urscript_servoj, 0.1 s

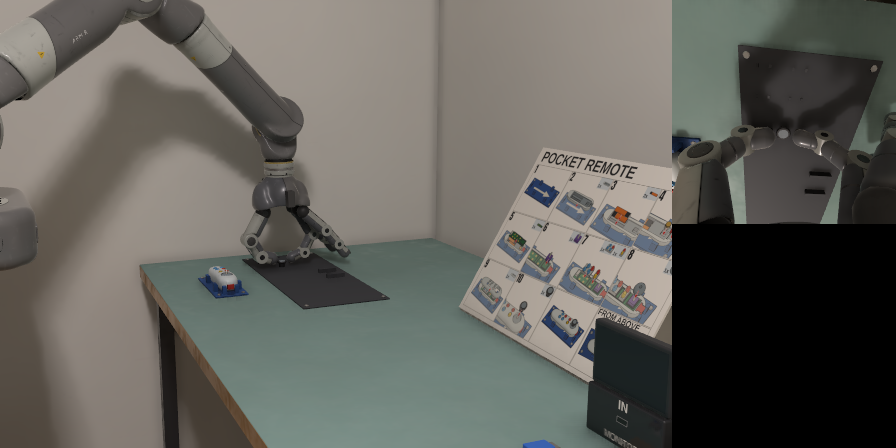R joints -31 52 -10 81 -4 55 4, 650 268 14, 2 0 -100, 100 0 2, 21, tips 0 -23 158, 30 125 157, 0 21 160, -30 124 157. Torso joints 713. Camera 79 -1279 404, 40 90 -19, 91 -41 -1
servoj([-0.5414, 0.9083, -0.1712, 1.4142, -0.0774, 0.9565, 0.0624])
rq_move(220)
set_thumb([0.000, -0.023, 0.158])
set_index([0.030, 0.125, 0.157])
set_middle([0.000, 0.021, 0.160])
set_ring([-0.030, 0.124, 0.157])
set_torso([0.713])

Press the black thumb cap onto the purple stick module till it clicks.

rq_move(237)
set_thumb([0.000, -0.017, 0.158])
set_index([0.030, 0.124, 0.157])
set_middle([0.000, 0.016, 0.160])
